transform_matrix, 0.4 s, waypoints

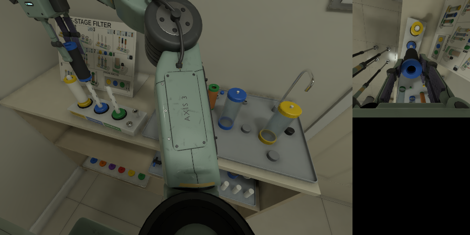R 547 447 1123, 0 0 -100, 98 17 0, 38. Base. Head 18 49. Camera 230 24 1326, 62 20 -75, 31 -95 0
matrix: -0.175 0.985 0.000 0.547 0.985 0.175 -0.003 0.447 -0.003 -0.001 -1.000 1.123; gripper: 0.038
base: 0.000 0.000 0.000
head: 0.313 0.855

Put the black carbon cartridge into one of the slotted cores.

matrix: -0.175 0.985 0.000 0.546 0.985 0.175 -0.003 0.446 -0.003 -0.001 -1.000 1.051; gripper: 0.030
head: 0.312 0.854
